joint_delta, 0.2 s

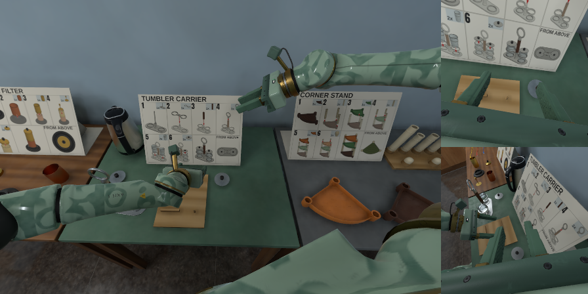R joints 115 72 -126 108 -53 31 -61, 503 -260 1140, 46 68 -57, 83 -56 0, 33. L joints 72 9 -111 90 27 -61 -73, 491 -83 934, 66 -40 -64, -51 -86 1, 76. Torso joints 431. Base. Camera 110 -30 1466, 61 -25 -75, -38 -92 0

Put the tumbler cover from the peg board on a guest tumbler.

R500500501500501500499500 L463457470423379631466500 B500500500
